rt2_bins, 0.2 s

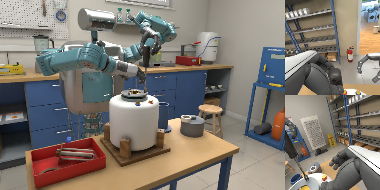R 596 -4 1091, -58 58 -57, 71 71 0, 46, tips 15 16 124, 21 77 126, 4 77 125. L 507 117 1199, 24 -45 -86, -90 -43 -3, 39, tips 15 -20 124, 21 -74 125, 4 -74 125. Base. Camera 1330 -410 1243, -82 51 -26, 52 85 3

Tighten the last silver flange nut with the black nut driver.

0 128 128 128 128 128 128 133 128 128 128 128 128 128 128 128 128 128 128 128 126 129 133 177 128 126 128 128 130 128 128 130 128 128 128 128
